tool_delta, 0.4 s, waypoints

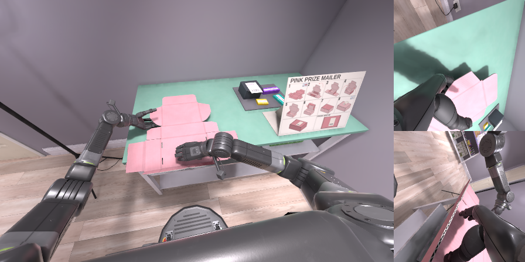R -27 567 294, -9 89 44, -98 -1 -19, 96, tips 17 -8 123, 22 104 125, 4 107 126, -13 107 122, -28 104 102. L -227 517 520, 88 1 48, 15 -96 -25, 76, tips 15 -2 125, 21 -93 126, 4 -93 125, -12 -93 122, -27 -94 107. Base. Head -10 50. Camera 1390, 0 79 62, 100 -1 0

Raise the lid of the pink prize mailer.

R458501520499513500499t497496500i499502499m500500500r500500500l500500500 L500499500500500500499t500500500i500501500m500500500r500500500l499500500 B500500500
